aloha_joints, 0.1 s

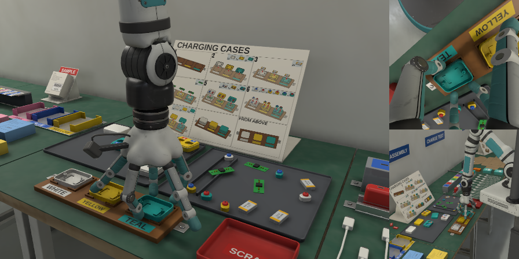R joints -11 43 131 2 7 -13, 404 71 32, -1 0 -100, 93 37 0, 63, tips 0 -39 147, 109 -35 133, 23 32 146, -23 32 147, -111 -36 131. Torso joints 781. Base. Camera 136 -395 370, 57 74 -35, 79 -61 2
[-0.198, 0.744, 2.288, 0.037, 0.114, -0.223, 0.40, 0.000, -0.039, 0.147, 0.109, -0.035, 0.133, 0.023, 0.032, 0.146, -0.023, 0.032, 0.147, -0.111, -0.036, 0.131, 0.781, 0.000, 0.000, 0.000]

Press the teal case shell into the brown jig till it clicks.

[-0.199, 0.712, 2.301, 0.032, 0.132, -0.217, 0.39, 0.000, -0.038, 0.147, 0.112, -0.036, 0.130, 0.023, 0.032, 0.146, -0.023, 0.032, 0.147, -0.113, -0.036, 0.129, 0.781, 0.000, 0.000, 0.000]
